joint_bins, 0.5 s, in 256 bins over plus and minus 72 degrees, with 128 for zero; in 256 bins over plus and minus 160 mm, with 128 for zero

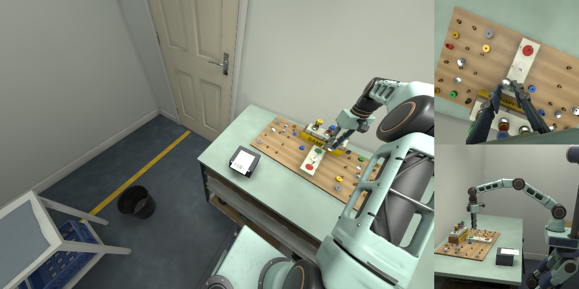R joints 1 56 4 54 -6 74 -30, 665 1 122, -8 -4 -100, -54 84 1, 30. Torso joints 332. Base. Camera -20 181 672, 50 38 -78, 61 -80 0

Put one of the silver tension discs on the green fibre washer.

123 141 128 107 127 139 131 46 128 128 128 128
